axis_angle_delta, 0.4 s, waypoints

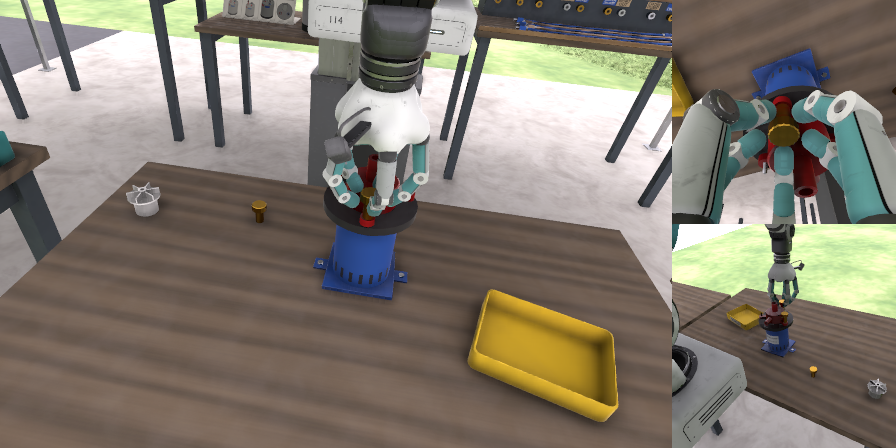R 599 86 190, -12 0 -99, -95 -30 11, 33, tips 0 -25 146, 24 -7 146, 15 19 146, -15 20 146, -23 -8 146. Base. Camera 1047 107 475, -79 -11 -60, -19 98 7

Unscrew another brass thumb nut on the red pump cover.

position: 0.1 0.0 0.0; gripper: 2.4; thumb: 0.0 0.6 0.0; index: -0.3 0.1 0.0; middle: -0.3 -0.3 0.0; ring: 0.2 -0.3 0.0; little: 0.3 0.1 0.0
base: 0.0 0.0 0.0
